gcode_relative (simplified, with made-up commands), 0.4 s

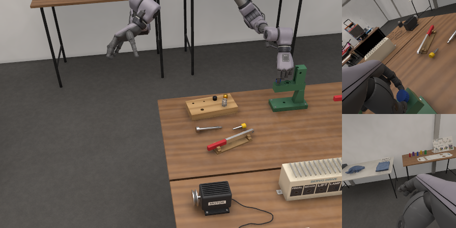R 722 -307 497, 69 -13 -71, -27 -96 -9, 96, tips 15 -12 123, 26 105 124, 5 106 125, -16 106 122, -40 102 103. L 537 449 175, -1 1 -100, -98 20 1, 8, tips 14 -31 124, 22 -64 126, 5 -44 67, -11 -40 59, -27 -38 54. Base. Camera 2187 -235 1330, -78 6 -62, 11 99 -4

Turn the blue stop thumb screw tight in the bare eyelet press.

T2 G91 G1 X1.9 Y-1.1 Z0.7 A-0.5 B-0.4 C-26.0 S0.0
T2 M100 (index) -1.0 0.6 -0.5
T2 M100 (middle) 0.0 -0.1 -3.4
T2 M100 (ring) 0.0 -1.0 -1.9
T2 M100 (little) -0.1 -1.3 -2.3
